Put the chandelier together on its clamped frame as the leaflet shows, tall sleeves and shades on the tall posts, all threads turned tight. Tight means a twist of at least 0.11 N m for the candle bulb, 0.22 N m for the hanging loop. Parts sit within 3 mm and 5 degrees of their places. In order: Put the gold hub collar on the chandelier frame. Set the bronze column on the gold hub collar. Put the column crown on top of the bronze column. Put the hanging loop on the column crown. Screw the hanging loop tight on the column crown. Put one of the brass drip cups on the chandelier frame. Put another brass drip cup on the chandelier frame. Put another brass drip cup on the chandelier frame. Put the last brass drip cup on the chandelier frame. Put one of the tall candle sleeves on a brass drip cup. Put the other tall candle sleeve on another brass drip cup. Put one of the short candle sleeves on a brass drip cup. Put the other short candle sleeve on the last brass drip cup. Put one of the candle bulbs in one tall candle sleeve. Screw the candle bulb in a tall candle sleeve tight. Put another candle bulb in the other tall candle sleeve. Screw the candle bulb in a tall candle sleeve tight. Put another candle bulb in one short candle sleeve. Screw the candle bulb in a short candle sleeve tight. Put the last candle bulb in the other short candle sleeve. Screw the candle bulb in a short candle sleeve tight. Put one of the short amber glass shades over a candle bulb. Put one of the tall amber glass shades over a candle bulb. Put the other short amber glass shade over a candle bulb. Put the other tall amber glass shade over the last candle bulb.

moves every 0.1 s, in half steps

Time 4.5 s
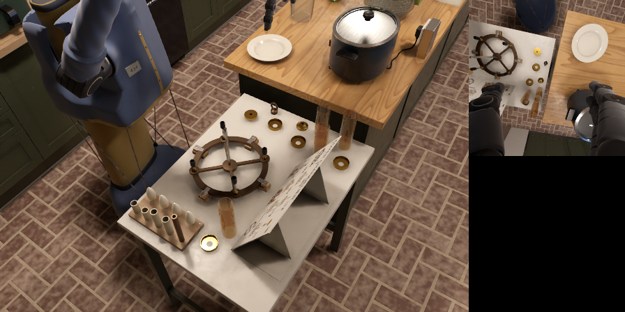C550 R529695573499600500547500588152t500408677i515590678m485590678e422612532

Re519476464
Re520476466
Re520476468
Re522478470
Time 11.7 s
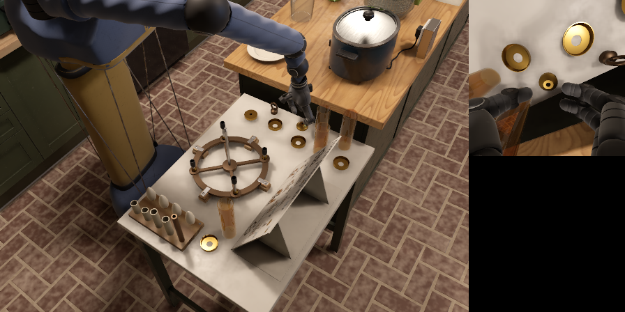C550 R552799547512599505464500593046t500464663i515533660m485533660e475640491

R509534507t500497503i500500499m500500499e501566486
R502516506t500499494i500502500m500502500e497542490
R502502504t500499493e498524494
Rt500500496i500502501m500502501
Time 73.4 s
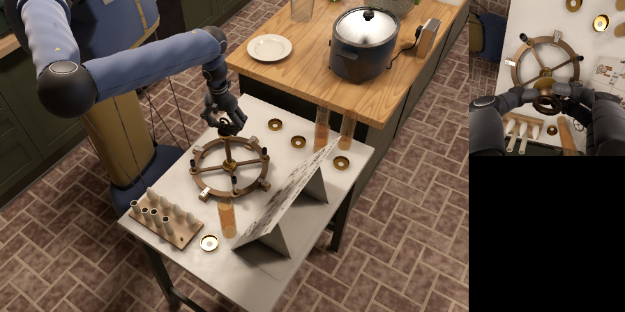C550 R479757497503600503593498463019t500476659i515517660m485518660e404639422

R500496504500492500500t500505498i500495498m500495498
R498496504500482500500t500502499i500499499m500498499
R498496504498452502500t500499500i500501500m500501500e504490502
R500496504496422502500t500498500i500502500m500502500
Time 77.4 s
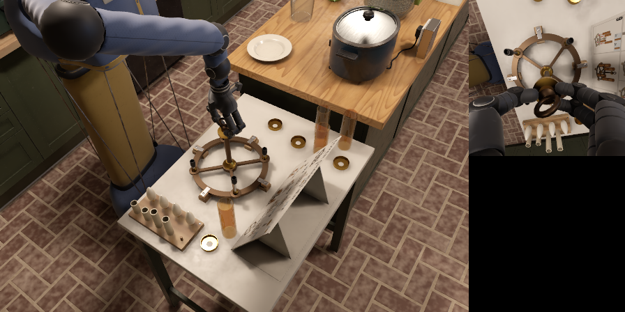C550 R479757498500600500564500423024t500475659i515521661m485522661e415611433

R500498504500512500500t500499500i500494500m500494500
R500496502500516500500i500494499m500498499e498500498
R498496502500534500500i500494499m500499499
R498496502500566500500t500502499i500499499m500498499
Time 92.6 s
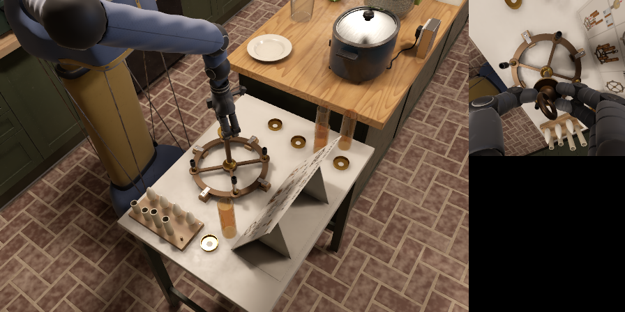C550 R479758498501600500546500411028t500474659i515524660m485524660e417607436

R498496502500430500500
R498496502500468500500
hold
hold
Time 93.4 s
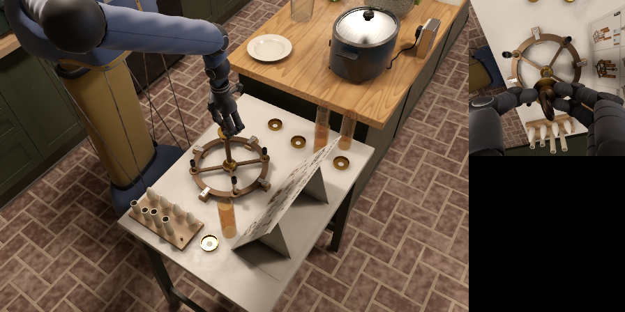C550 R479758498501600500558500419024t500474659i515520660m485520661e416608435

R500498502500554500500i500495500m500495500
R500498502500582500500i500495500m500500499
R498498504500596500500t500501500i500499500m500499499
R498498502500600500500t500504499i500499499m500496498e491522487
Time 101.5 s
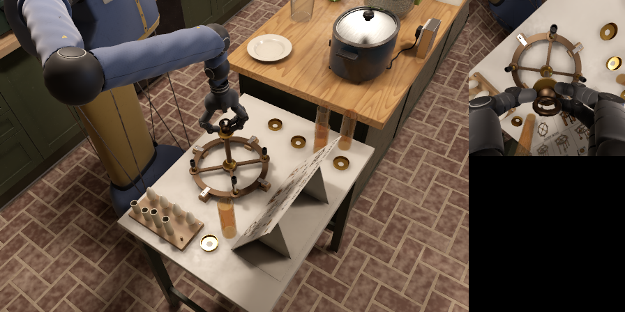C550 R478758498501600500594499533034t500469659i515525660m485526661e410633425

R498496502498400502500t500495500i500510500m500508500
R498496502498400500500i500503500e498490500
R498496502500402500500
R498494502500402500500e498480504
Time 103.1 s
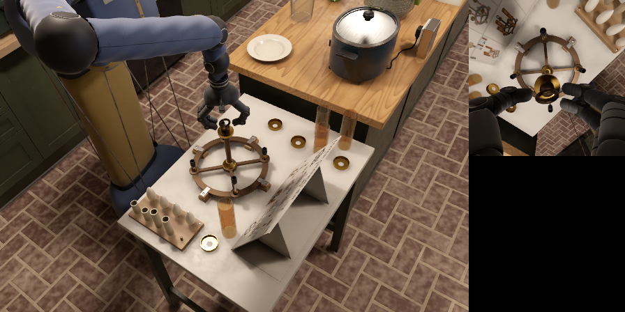C550 R479752497500600500400500499047t500464659i515534660m485534661e411615430

R498486504498402500500e498480506
R498488504498402500500e498482506
R500488504500402500500e498482506
R500488504500402500500
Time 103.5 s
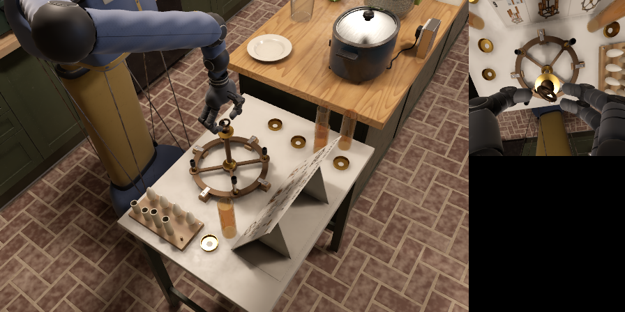C550 R479750497501600500432500427047t500464659i515534660m485534661e411610431

R498490502498402500500
R498494502498402500500e503484510
R500494504498400500500
R500494504500416502500
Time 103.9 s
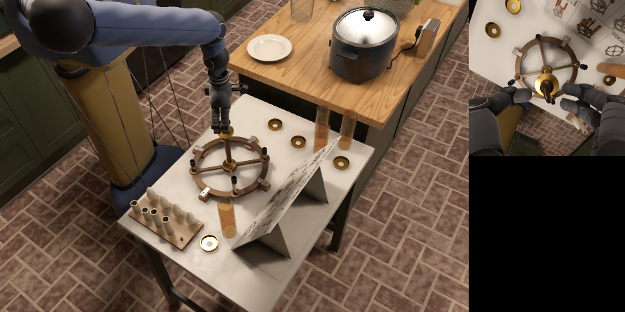C550 R479749497501600500497500400047t500464659i515534660m485534661e412606433

R498496504500454502500
R498498502500486500500
hold
hold
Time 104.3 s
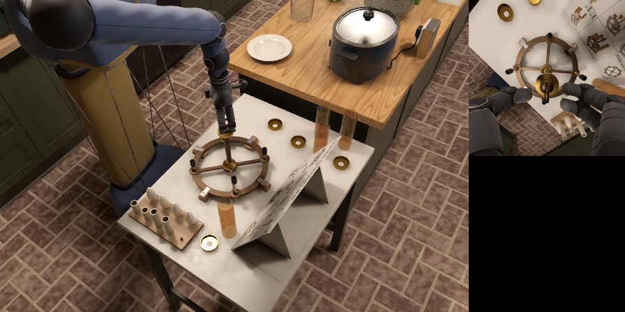C550 R479749497500600500518500402047t500464659i515534660m485534661e412605434

Rt500504500i500495500m500496500
R500498504e497520490
Ri500495500m500495500e497522490
Rt500506500i500495500m500495500
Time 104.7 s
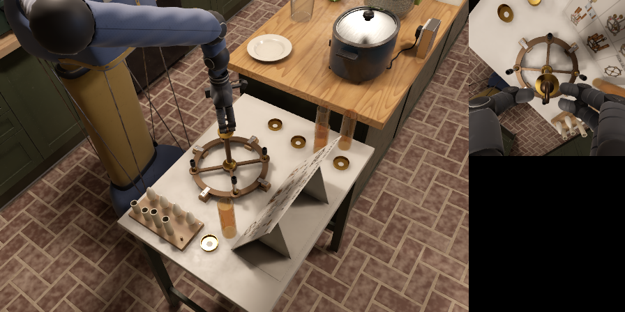C550 R479749497500600500518500402041t500467659i515530660m485531660e411607433

Ri500495500m500495500
Ri500495500m500495500
Rt500503500i500495500m500495500
Rt500503499i500495500m500495499
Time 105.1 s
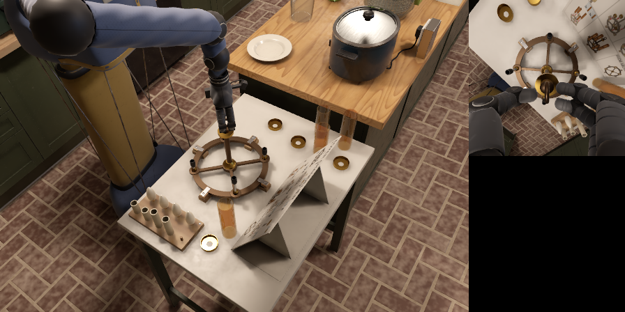C550 R479749497500600500518500402028t500473659i515523660m485524660e411607433

Rt500503499i500495500m500495499
Rt500504500i500495500m500495500
Ri500495500m500495500
R498498504t500504500i500495500m500495500
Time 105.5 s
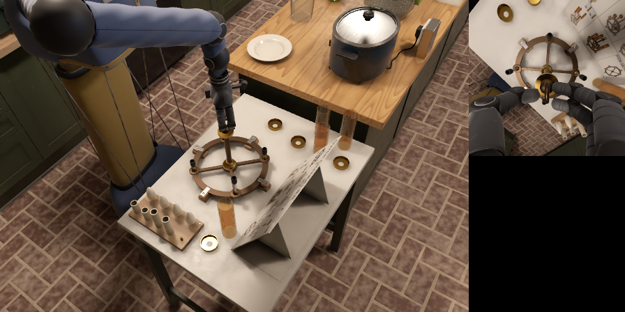C550 R479749497500600500518500402018t500477659i515517660m485518660e411607433

R498498504500506500500t500504500i500495500m500495500e495516492
R498498504500512500500t500504500i500495500m500495500e493522488
R500498502500520500500t500504500i500495500m500500501
R500498502500530500500t500505500i500495500m500501500
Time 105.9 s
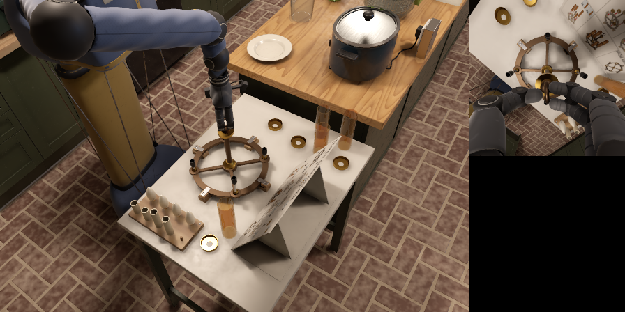C550 R479749497500600500510500400009t500482659i515512660m485515661e411610431

R498498504500558500500t500505500i500495500
R498498504500584500500t500505500
R498498502500596500500t500501498i500499499m500496498
R498498502500598498500t500505496i500496497m500491496e493520490
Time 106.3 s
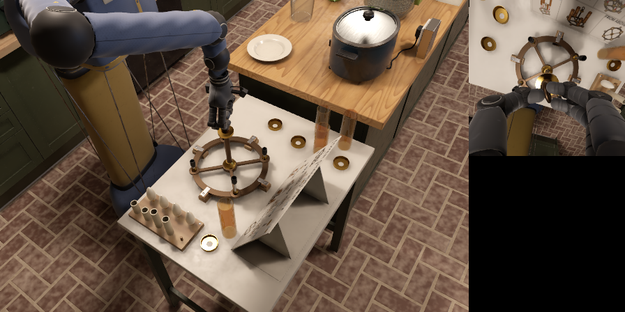C550 R479749497500600500458500409005t500485660i515508661m485517661e410613430

R498500502500600498500t500510492i500492494m500487493
R498498504500600500500t500512492i500491494m500488494e495516492
R498496504500600500500t500512493i500491495m500488495
R500496504500600500500
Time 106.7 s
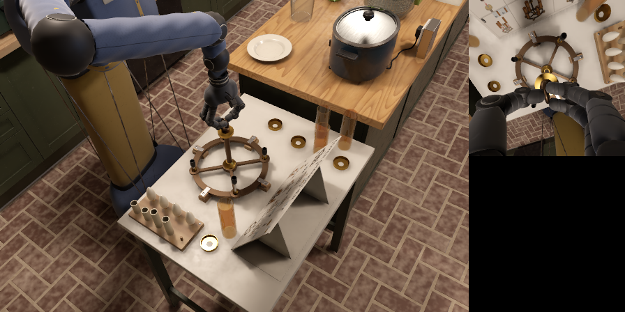C550 R478749497500600500408500460003t500486658i515508659m485515660e409617429

R498496504500600498500e491520489
R498496504500602498500
R498496504500600498500e493516492
R498496504500600500500
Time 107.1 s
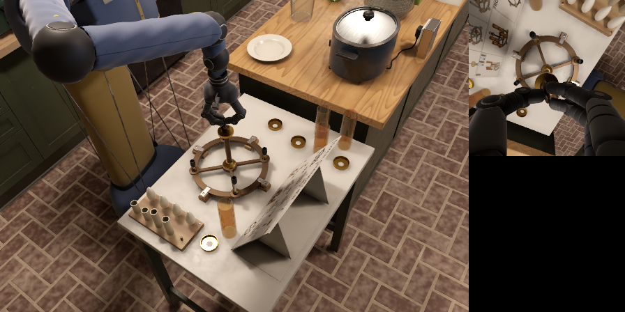C550 R478749497500600500405500532003t500486658i515507659m485515660e409620427

R498498504500588500500e496504496
R498498504500564498500e498490502
R498498504500544498500
R498498504500530500500i500493496m500487493
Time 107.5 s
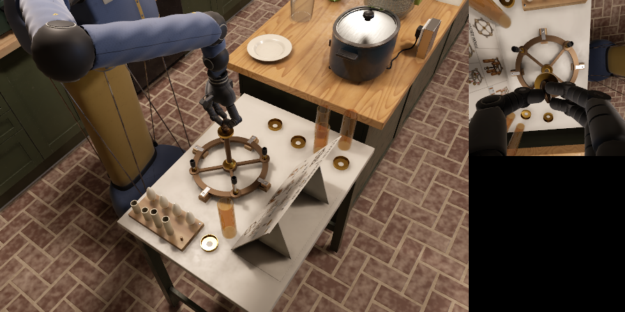C550 R478749497500600500432500573003t500485659i515506659m485516661e409619427

R498498502500520500500
hold
hold
Rt500510493i500494497m500486493
Rt500505502i500502505m500494501
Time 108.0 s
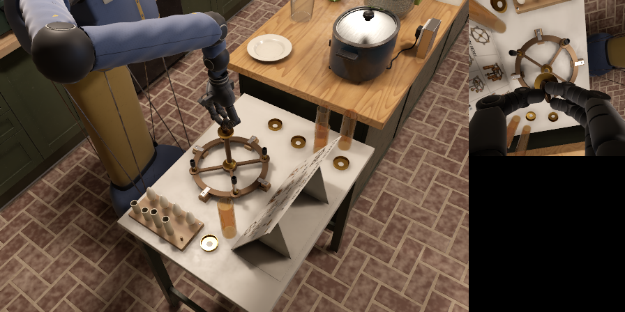C550 R478749497500600501438499578003t500485659i515506659m485516661e408620427

Rt500483516i500527519m500518516
Rt500448523i500562523m500550522
Rt500437516i500572513m500557516
Rt500447501i500550501m500553500
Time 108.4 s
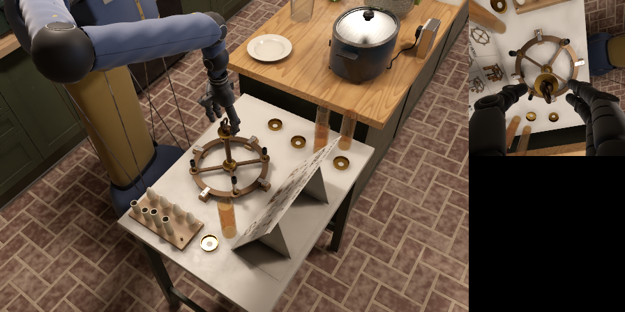C550 R478749497500600500438500579099t500439683i515562684m485560684e408620427

R500496504t500472495i500524495
Rt500486496i500513496m500516495
Rm500506498
Rt500498499
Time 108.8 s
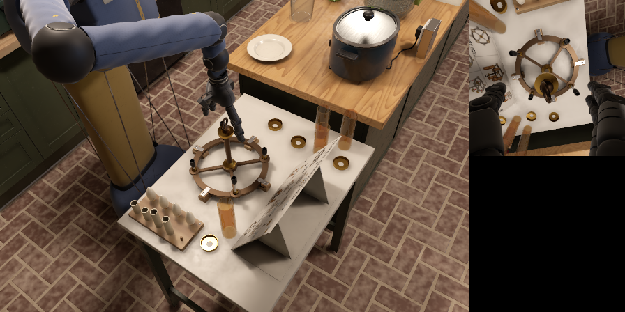C550 R478749497500600500438500579152t500410677i515589679m485590678e408620427

R500496504t500502500i500497500m500497500
R498480504t500511499i500488500m500488500
R500462506t500511500m500488500
R516468525t500510499i500490499m500490499
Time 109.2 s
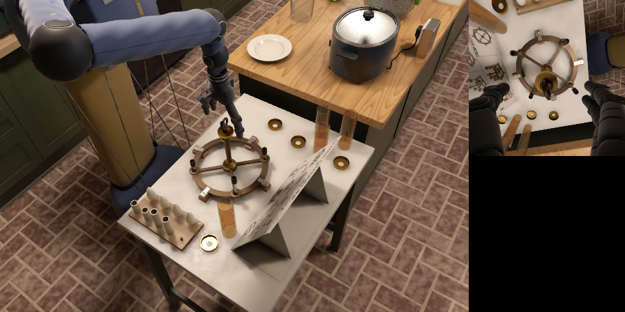C550 R478746497500600500438500579137t500419677i515579679m485579679e408618427

R538490547t500507499i500490499m500489499e552492530
R557522570t500506500i500489500m500489500e588510548
R570546583498502500500t500506500i500488500m500488500e602532552
R573562589t500506500i500488500m500487500e605546556
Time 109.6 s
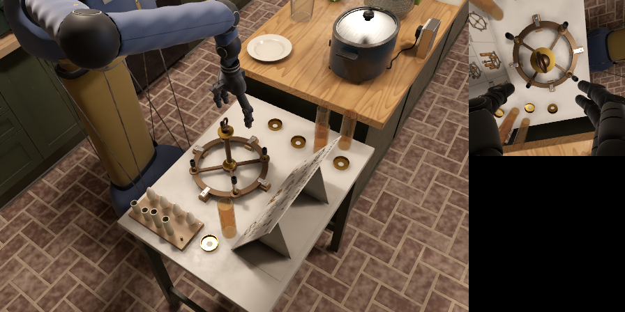C550 R489749510500600500439500579116t500428677i515566678m485566678e424619436

R571564587500502498500t500507500i500488500m500488500e599550561
R569568585t500508500i500488500m500488500e593554563
R566570583t500509500i500488500m500488500e587558566
R566574581t500509500i500488500m500488500e583562570
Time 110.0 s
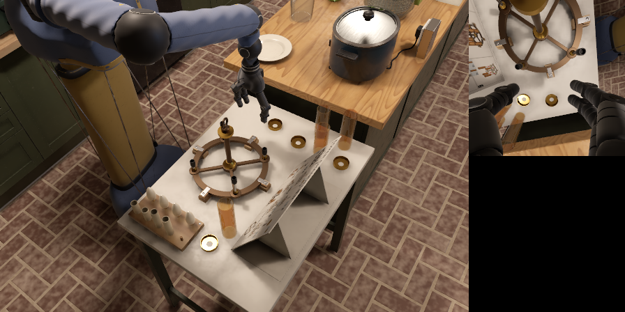C550 R504764527499600500440500580091t500437677i515551678m485551678e446630451

R566576581500502498500t500509500i500495500m500495500e577568570
R564580579t500509500i500495500m500495500e572568573
R562580576t500510500
R555578566t500500499i500499500m500499500
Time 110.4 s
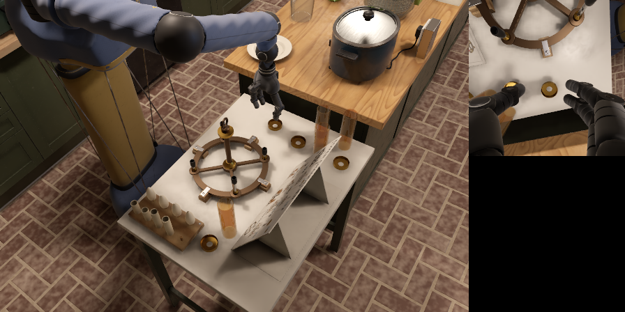C550 R518781544499600500440500580072t500449677i515544678m485543678e462643468

R544572553500502496500t500504499i500495499m500495499
R529564534t500503500i500499500m500499500
R515550517t500505500
R507534508t500501500i500500501e507528512
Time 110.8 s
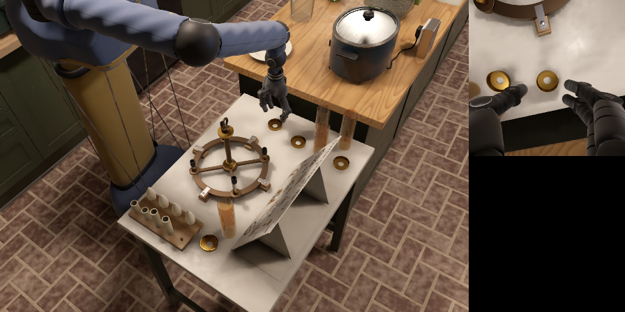C550 R525795552499600500441500581066t500453676i515542678m485541678e468654477

R500520504t500508499i500494499m500494499e502512506
R500506502t500502500i500501500m500501500
Rt500501500i500502500
R498500502t500499501
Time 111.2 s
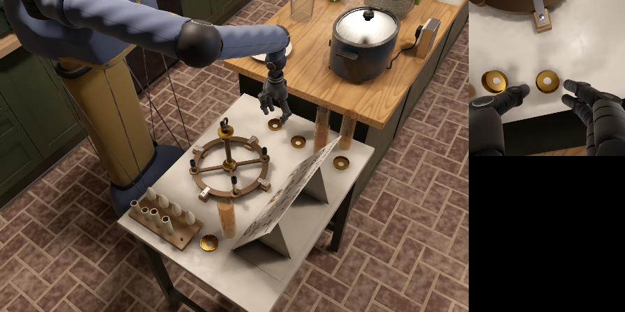C550 R525797552500600500441500581062t500456676i515541678m485541678e469655478

hold
hold
hold
R498516500502500500500
R498536498
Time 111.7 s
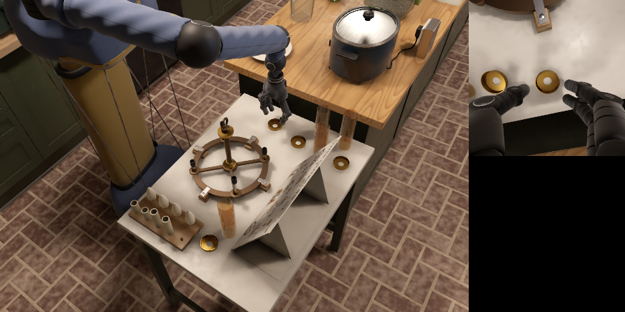C550 R525798552500600500441500581064t500456677i515542678m485542678e469656478

R498548498
R500542502500500500500
R498532502
R498516502
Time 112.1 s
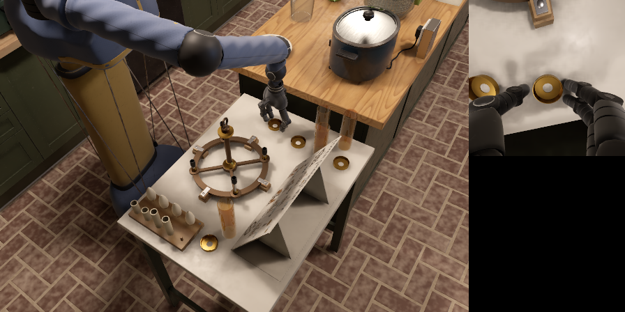C550 R525808552500600501441499581064t500456677i515542678m485542678e469663479

hold
hold
hold
hold
Rt500505500i500495500m500495500
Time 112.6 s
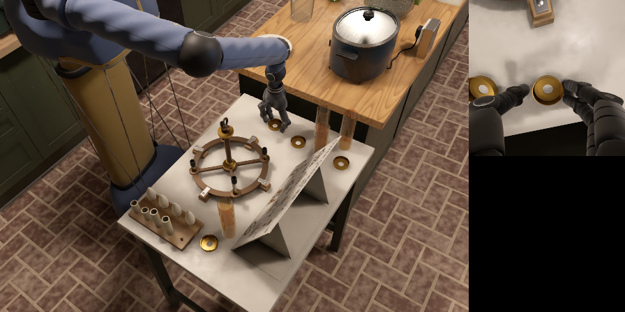C550 R525808552500600501441499581063t500456677i515542678m485542678e469664479

hold
Rt500505500m500495500
Rt500506500i500495500m500495500
Ri500495500m500500501
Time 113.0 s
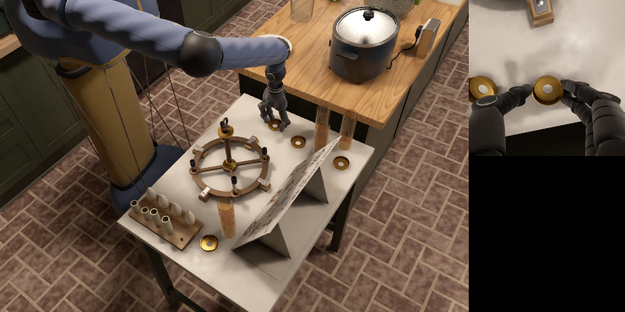C550 R525808552500600501441499581053t500462677i515537678m485538678e469664479

Rt500500499i500495500
Rt500503499i500499500m500498500
Rt500506498i500497499m500495499
Rt500509498i500496499m500494498
Rm500494499
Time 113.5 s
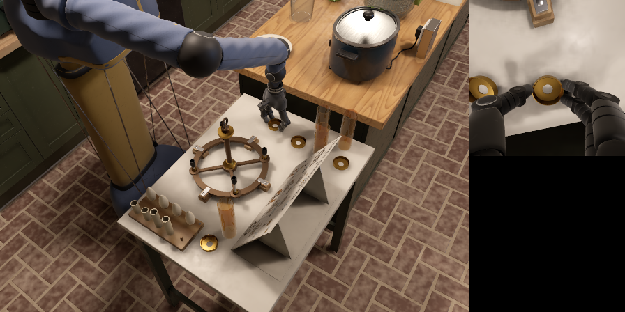C550 R525809552500600501441499581052t500463676i515537678m485537678e468664479

hold
R500498502
R500484502
R500462504
R488436499e493458482
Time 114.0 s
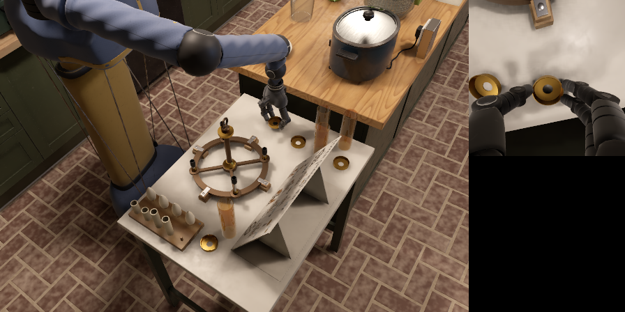C550 R525805552500600501441499581052t500463676i515537678m485538678e468662478

R465416489500502500500e483442465
R440406476500504500500
R422404470500504500500
R411408465500504502500e449438434
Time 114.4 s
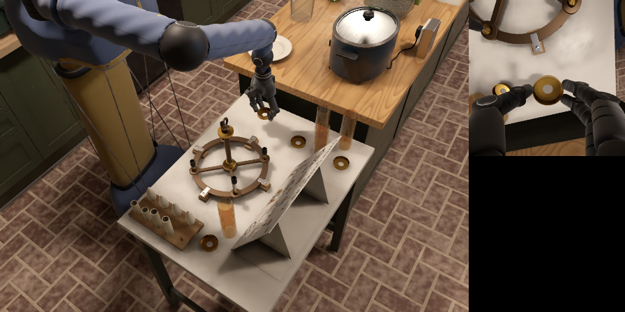C550 R512785546502600501443500582052t500463676i515537678m485538678e461649467

R405412463500504502500e443438432
R401416463500506502500e437442433
R397422462e431448433
R397428460500504504500e429452437
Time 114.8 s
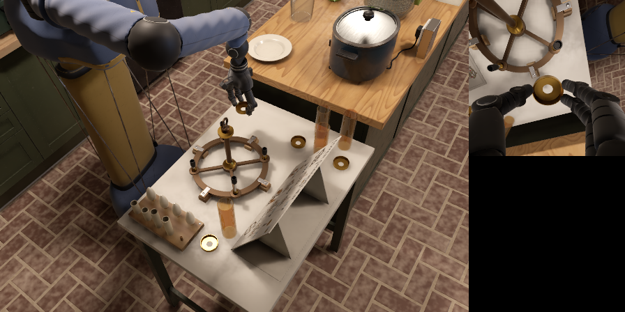C550 R494770539502600501445500584052t500463676i515537678m485538678e448636452

R401436461500504504500
R411458467500504504500
R430486473
R455512483498502504500
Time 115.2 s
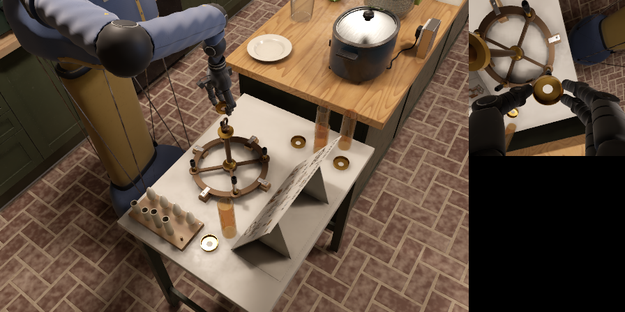C550 R476761531501600501447500585052t500463676i515537678m485538678e435630441

R477536494
R494540502
R500528504e504520500
R500510502e500506500
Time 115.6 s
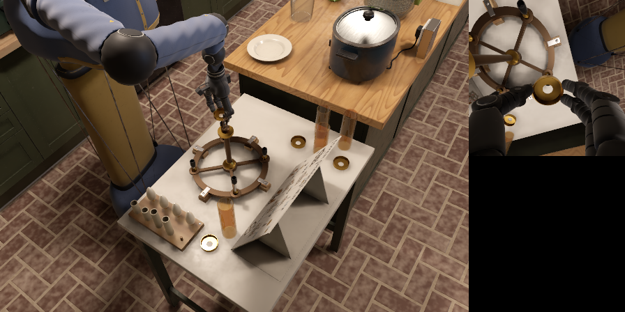C550 R473769530500600501448499585052t500463676i515537678m485538678e436635441

R496502502
hold
hold
hold
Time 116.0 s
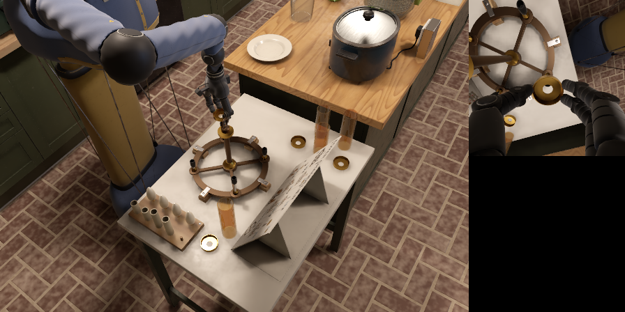C550 R473769530500600501448499585052t500463676i515537678m485538678e436635441

R500514504
R498530504502500500500
R498540502
R500536500
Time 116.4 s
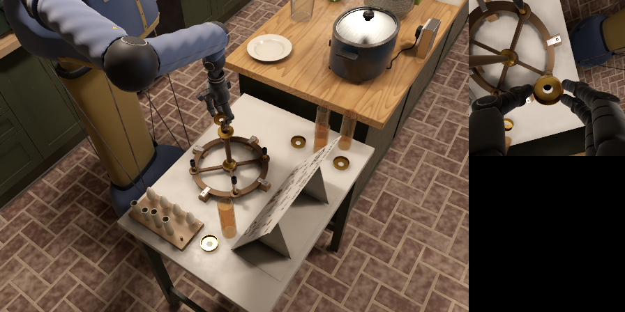C550 R473776530500600502448498585052t500463676i515537678m485538678e436640440

R500528502
R498514504
R498504504
hold
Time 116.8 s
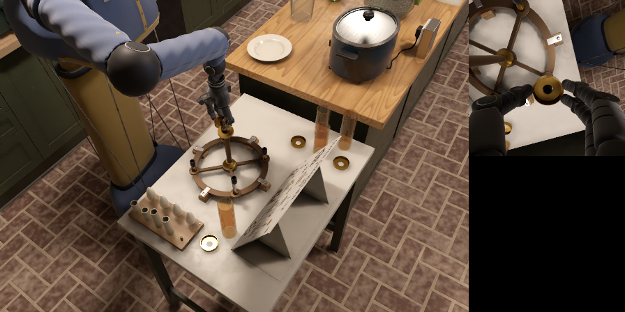C550 R473779530500600502448499585052t500463676i515537678m485538678e436643441

hold
R500520502e504510504
R500544502498500500500e511528507
R500564502498500502500
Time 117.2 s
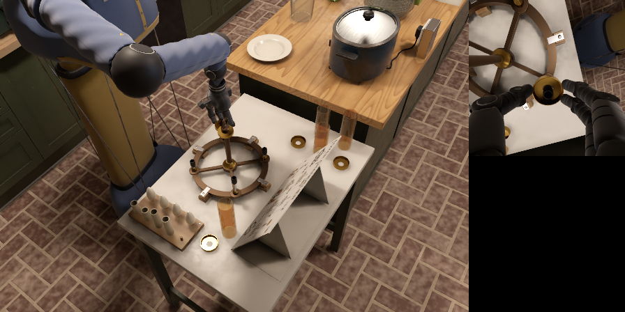C550 R473785530499600501448499585052t500463676i515537678m485538678e438646442

R500570504
R500566502
R498552502
R498532502
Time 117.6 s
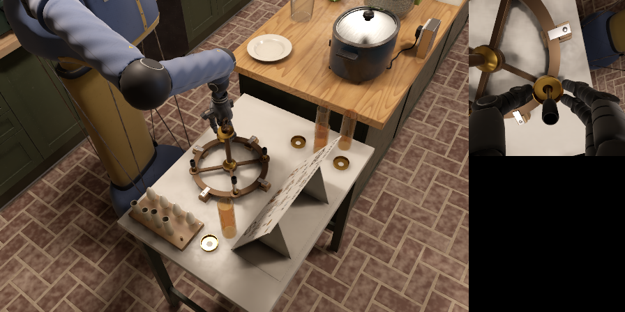C550 R473798530498600501448498585052t500463676i515537678m485538678e439657443

R498518504
R500506502
hold
hold
